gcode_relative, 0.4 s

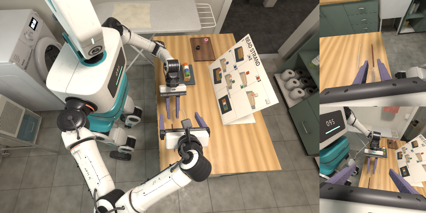R 423 -144 293, -16 75 -65, 98 21 0, 128. L 405 -58 89, 15 -67 -73, -97 -25 4, 34. Base. Camera 381 -396 891, -6 43 -90, 99 15 1

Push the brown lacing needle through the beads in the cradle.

T2 G91 G1 X2.3 Y-15.6 Z-13.3 A0.7 B-1.9 C-1.8 S34.0
